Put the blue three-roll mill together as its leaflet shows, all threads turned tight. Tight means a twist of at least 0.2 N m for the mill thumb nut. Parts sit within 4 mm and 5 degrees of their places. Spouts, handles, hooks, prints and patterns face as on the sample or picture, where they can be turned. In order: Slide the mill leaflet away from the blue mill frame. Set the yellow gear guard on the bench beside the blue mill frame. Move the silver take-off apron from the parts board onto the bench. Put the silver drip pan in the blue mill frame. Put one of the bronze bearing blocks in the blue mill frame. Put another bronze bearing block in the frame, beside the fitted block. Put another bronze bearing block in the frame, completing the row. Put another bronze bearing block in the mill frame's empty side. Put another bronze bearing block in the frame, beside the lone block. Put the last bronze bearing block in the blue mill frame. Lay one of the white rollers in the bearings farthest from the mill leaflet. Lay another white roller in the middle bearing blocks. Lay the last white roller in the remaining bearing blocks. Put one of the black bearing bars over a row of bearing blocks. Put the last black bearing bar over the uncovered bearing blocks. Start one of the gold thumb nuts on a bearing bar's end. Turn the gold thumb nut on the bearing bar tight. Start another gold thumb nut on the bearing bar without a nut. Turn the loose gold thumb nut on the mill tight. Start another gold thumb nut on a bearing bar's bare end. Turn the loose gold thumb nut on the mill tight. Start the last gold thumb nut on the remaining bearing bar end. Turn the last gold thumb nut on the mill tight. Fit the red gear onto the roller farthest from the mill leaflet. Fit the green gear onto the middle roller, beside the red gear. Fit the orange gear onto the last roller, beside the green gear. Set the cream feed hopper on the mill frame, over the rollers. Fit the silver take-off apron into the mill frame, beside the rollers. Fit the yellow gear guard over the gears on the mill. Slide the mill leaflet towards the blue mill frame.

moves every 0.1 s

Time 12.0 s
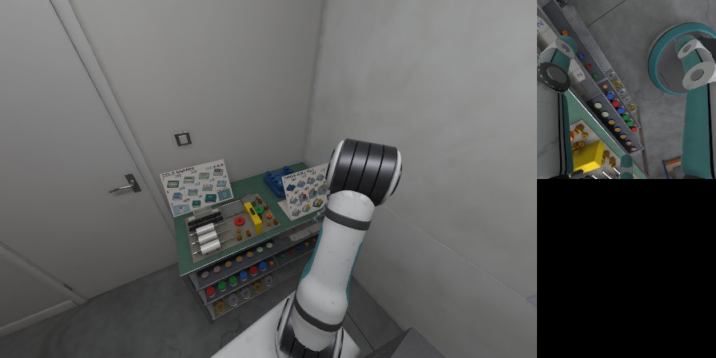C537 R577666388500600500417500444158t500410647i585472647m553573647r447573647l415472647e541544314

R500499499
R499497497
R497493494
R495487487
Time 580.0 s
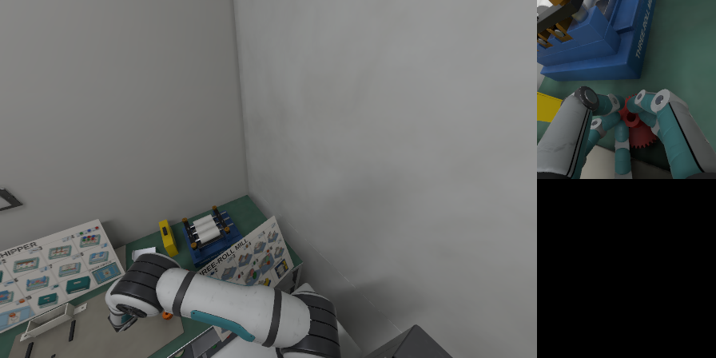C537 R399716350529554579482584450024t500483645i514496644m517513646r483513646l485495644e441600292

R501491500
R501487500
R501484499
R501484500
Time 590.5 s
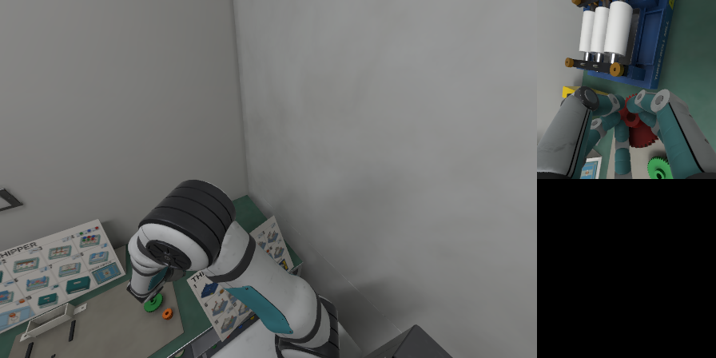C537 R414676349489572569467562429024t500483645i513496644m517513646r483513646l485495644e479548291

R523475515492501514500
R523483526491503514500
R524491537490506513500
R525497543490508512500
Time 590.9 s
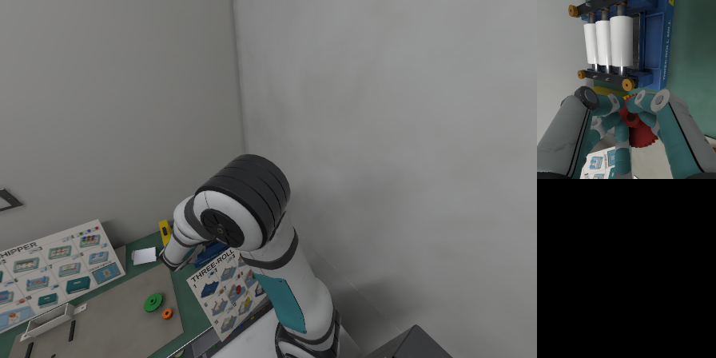C537 R423668359476577559452543424024t500483645i513496644m517513646r483513646l485495644e496541294

R526499546490508512500
R526499546490508513500
R527498546490508513500
R527498546491507512500
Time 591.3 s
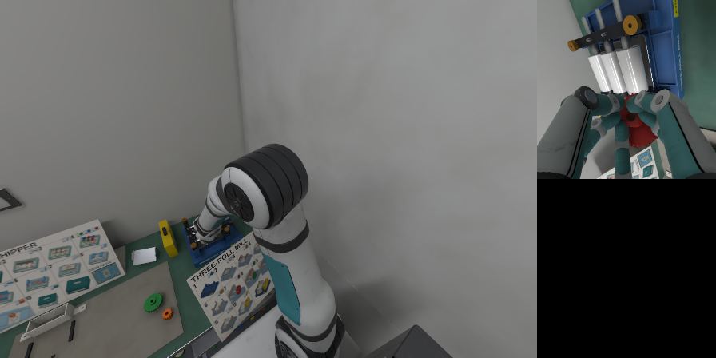C537 R434668380467581549436520425024t500483645i513496644m517513646r483513646l485495644e502541302

R527499546492506512500
R527499546492506513500
R527498547493505514500
R527498547494504514500
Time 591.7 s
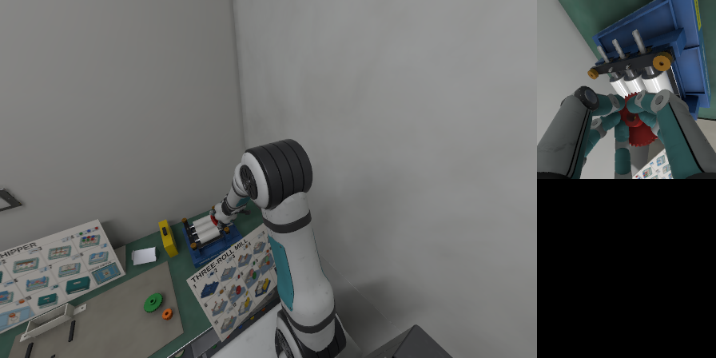C537 R445668400455579542429497430024t500483645i513496644m517513646r483513646l485495644e506544314

R527498546494503514500
R526500545494502513500
R521505542493500512500
R514512538493497512500
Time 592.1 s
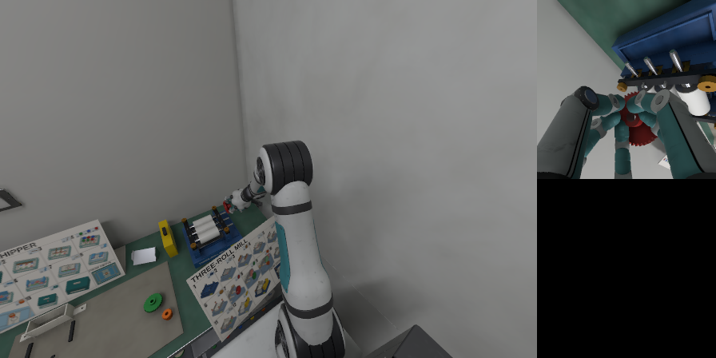C537 R454669420441573535430475433024t500483645i513496644m517513646r483513646l485495644e511552329

R503523531492494511500
R494533525490492509500
R488538521490490508500
R486540518491489508500
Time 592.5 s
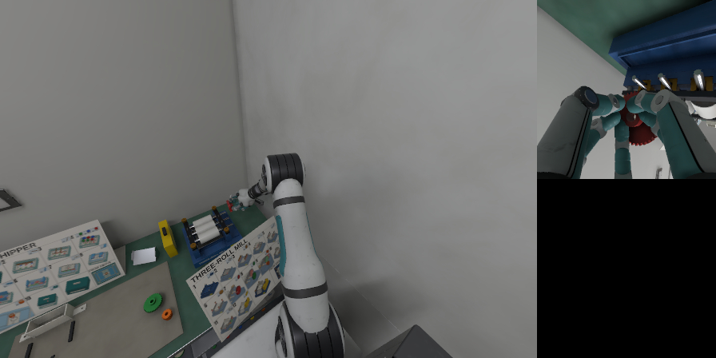C537 R452683432428567516443456431024t500483645i513496644m517513646r483513646l485495644e511571349

R486539516492489507500
R487536515494489506500
R490526512496492504500
R494516507498495503500
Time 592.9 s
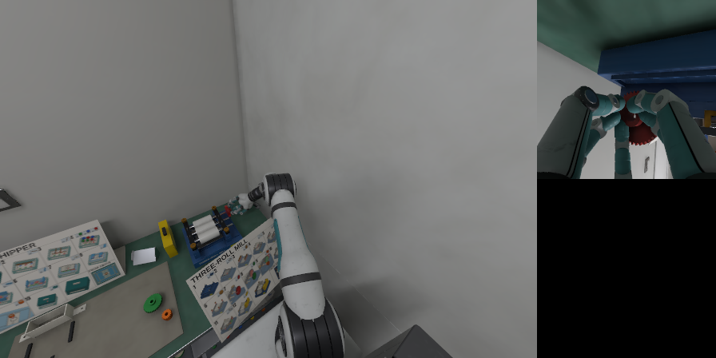C537 R446699438422562497459444429024t500483645i513496644m517513646r483513646l485495644e510596361

R497506502499497502500
hold
R500498500
hold
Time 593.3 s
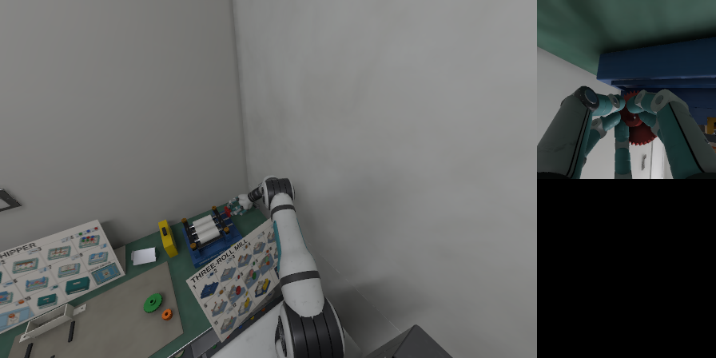C537 R445701439421560494462442428024t500483645i513496644m517513646r483513646l485495644e510601363

hold
hold
hold
R500498499
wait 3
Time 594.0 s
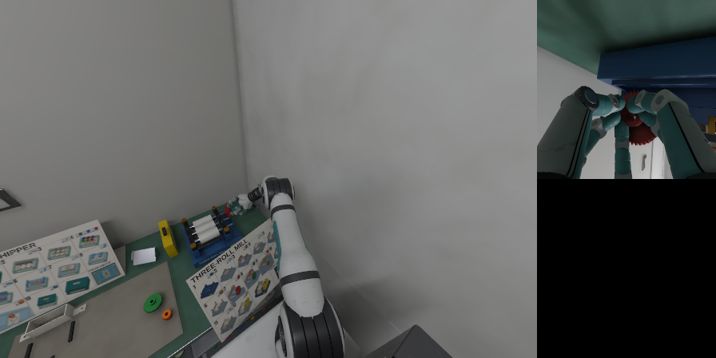C537 R445701439421561494461442428024t500483645i513496644m517513646r483513646l485495644e510601363

hold
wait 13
R499498498501501500500
R499498496502501501500
R498498494
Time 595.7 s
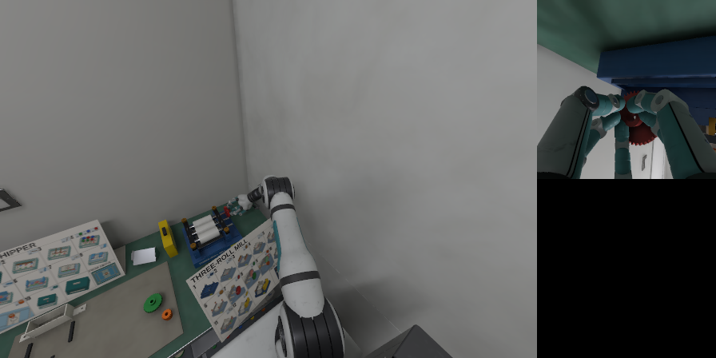C537 R445700438420560496461443427024t500483645i513496644m517513646r483513646l485495644e510599362

R496498494501501501500
R494498494501501501500
R494498494
R492499493
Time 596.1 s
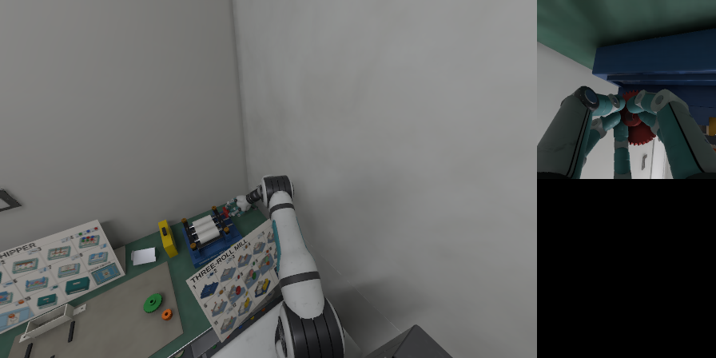C537 R442700436420559497461444427022t500483645i513496644m517511645r483510645l485495644e508597361

R490499493
R489499492
R489499491
R489500491
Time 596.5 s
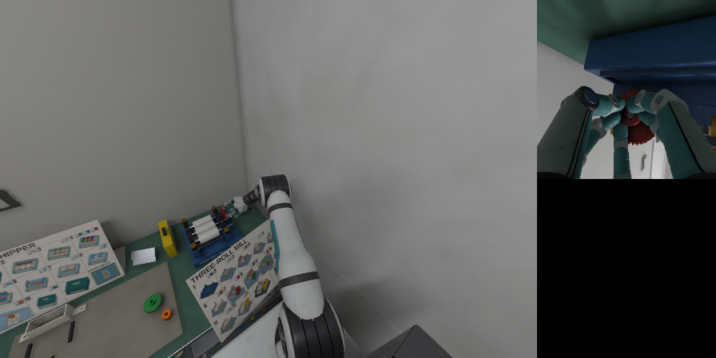C537 R438700433420559497461444427021t500483645i513495644m516509644r483510645l486495644e506595360

R490500493m492502499
R492500494
R494500495
hold
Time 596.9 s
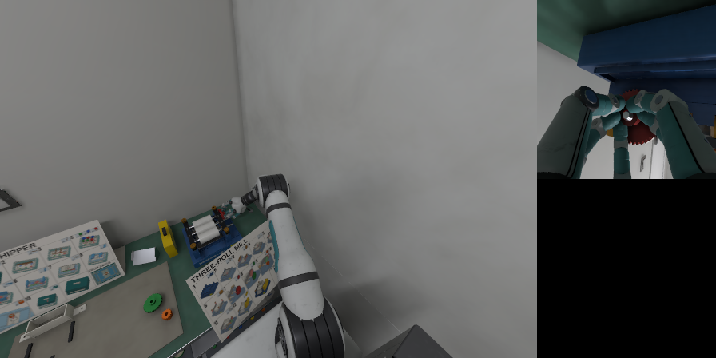C537 R436700432420559497461444427021t500483645i513495644m516509644r483510645l486495644e505595360

hold
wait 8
R500500498t500502499i497501498m490500498r510499497l503501498
R501500500t500504498i494502496m490496496r511495495l506503496
R502501501t500498499i501500499m494501498r507500497l500500499
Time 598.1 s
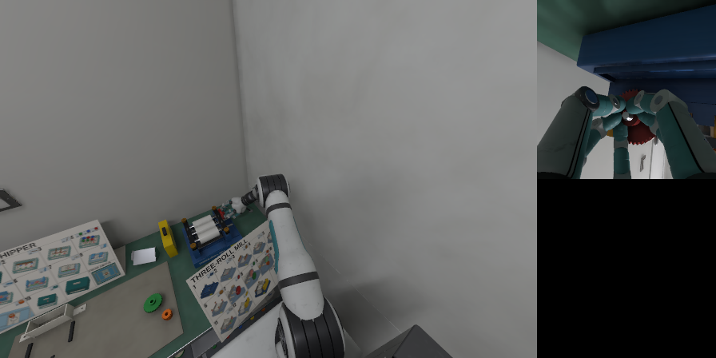C537 R436700432420559497461443427020t500485644i511496643m516510644r483510645l488496642e505595360

R503501502t500485502i515496503m501512501r499511500l485496503
R504501502t500477503i524493504m507519502r494518501l477493504
R503501502i522493504m507520502r494519502l479493504
R502501501m507518502r495516502
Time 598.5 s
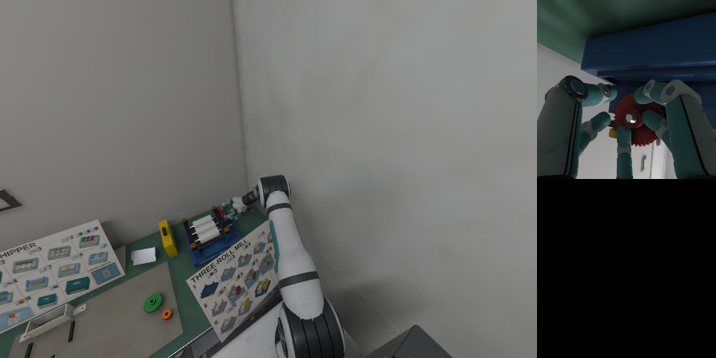C537 R438701433420559497461443427047t500466646i530490646m518522645r480523645l470490646e506596360

R501501500m507515502l494498501
R500501499m507513502r498509501
R500501498t500499500m508512502r498508501
R500501498
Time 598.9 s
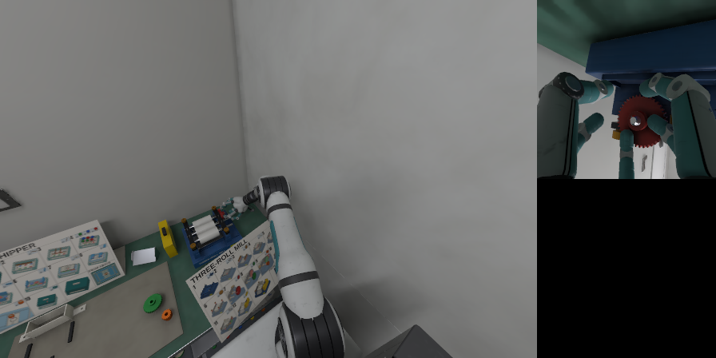C537 R438701434419559497461443428058t500463646i536489647m519530645r478530646l465488647e506597361

R500501498m509509502r498506501
R500501498
R500501499m510508502r498504501
R500502499m510507503r498503501
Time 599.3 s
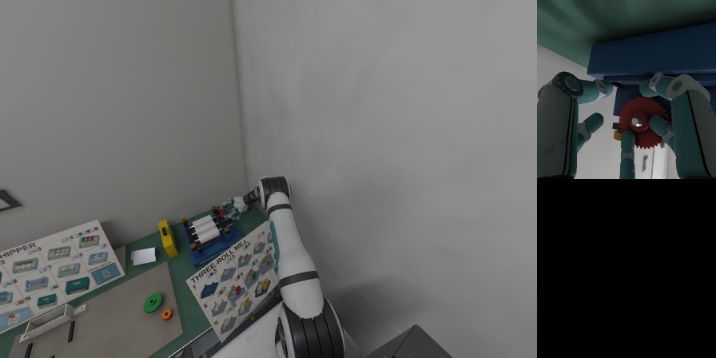C537 R439702435419559497461443428063t500462646i536489647m520533645r478534646l464488647e506598361

R500502499m510505503r498501501
R501503499
Rm509502502r499499501
R501503499r501497500
